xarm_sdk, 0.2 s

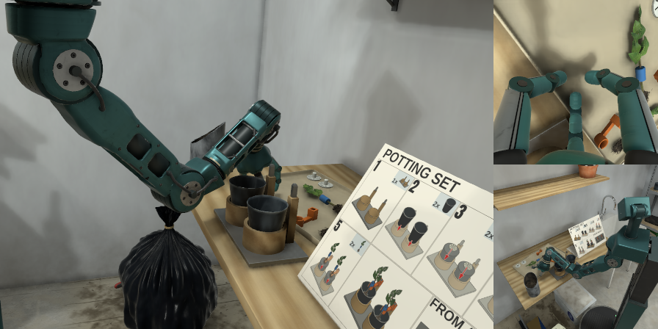R 636 38 905, 46 -9 -88, 27 -93 24, 30, tips 0 -23 152, 20 12 152, -20 12 152. Base. Camera -228 -717 1367, 68 66 -32, 71 -70 7
arm.set_servo_cartesian([636.2, 38.2, 905.1, 164.8, -24.0, 22.6])
arm.set_gripper_position(173)
arm.move_thumb(0.0, -23.2, 152.0)
arm.move_index(20.4, 11.8, 152.4)
arm.move_middle(-20.2, 11.6, 152.4)
base.move(0.0, 0.0, 0.0)

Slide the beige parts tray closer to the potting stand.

arm.set_servo_cartesian([630.3, 36.7, 904.0, 164.9, -24.0, 22.4])
arm.set_gripper_position(183)
arm.move_thumb(0.0, -23.2, 153.0)
arm.move_index(20.4, 12.0, 152.3)
arm.move_middle(-21.5, 12.2, 152.5)
